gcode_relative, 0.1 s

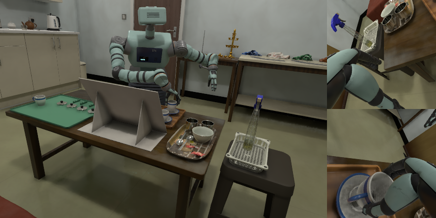R 547 144 74, 0 -1 -100, -21 98 -1, 52, tips 13 6 105, 18 71 106, 3 71 105. L 450 420 164, 0 0 -100, -100 0 0, 81, tips 13 11 103, 18 -89 104, 3 -89 105. Base. Camera 1735 -55 497, -93 11 -36, 10 99 6

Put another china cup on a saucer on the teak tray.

T1 G91 G1 X0.0 Y-0.1 Z-5.5 A0.0 B0.0 C0.0 S38.0
